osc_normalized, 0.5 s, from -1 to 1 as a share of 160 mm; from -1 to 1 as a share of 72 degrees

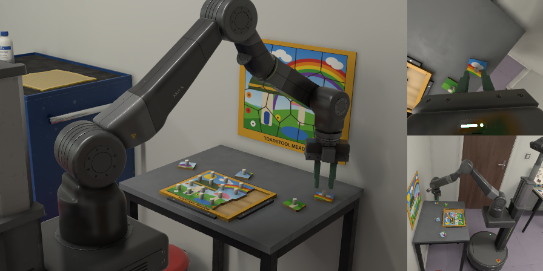R 660 -217 846, 0 0 -100, 61 -80 0, 27. Base. Camera -597 -908 1454, 70 63 -32, 67 -74 1

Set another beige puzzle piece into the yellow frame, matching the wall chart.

[0.019, -0.007, -0.021, 0.000, 0.000, 0.000, 0.51, 0.000, 0.000, 0.000]
